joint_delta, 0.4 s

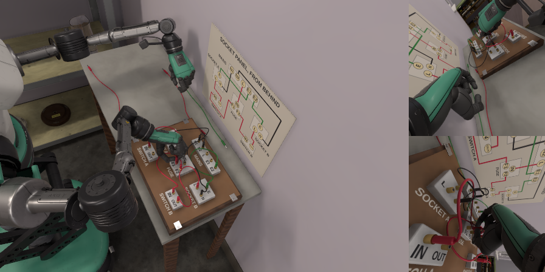R joints 132 39 -124 120 50 -97 75, 538 -227 71, 6 -65 -76, 98 -9 15, 0, tips 16 38 106, 19 55 109, 7 45 63, -10 43 56, -22 42 51. L joints 100 11 -61 40 96 -85 -58, 668 38 109, 0 1 -100, -8 100 1, 6, tips 18 -32 106, 18 -62 108, 6 -44 75, -10 -40 66, -22 -39 60. Torso joints 152. Base. Camera 312 -644 900, 35 46 -82, 87 -48 10

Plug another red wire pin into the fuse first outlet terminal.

R494499496499496502503501t503510495i503489493r500500500l501500501 L502498500495500499498499t500500500i500500500m500500500r500500500l500500500 B500500500
